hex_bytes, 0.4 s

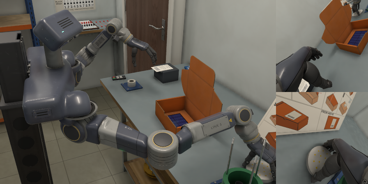R 446 711 743, 0 100 0, 89 0 -46, 94, tips 15 -11 123, 21 98 125, 4 99 125, -12 95 121, -28 92 108. L 31 525 1303, 21 98 -4, -96 22 20, 85, tips 15 3 124, 21 -97 125, 4 -97 125, -13 -97 122, -28 -98 106. Base. Camera 727, 0 47 88, 100 0 0

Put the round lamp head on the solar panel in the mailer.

7FE8046C68008008002C78008008008008008008008008008008008008008008008008008008008008001C3800800800800800800800800800800800800800800800800800800
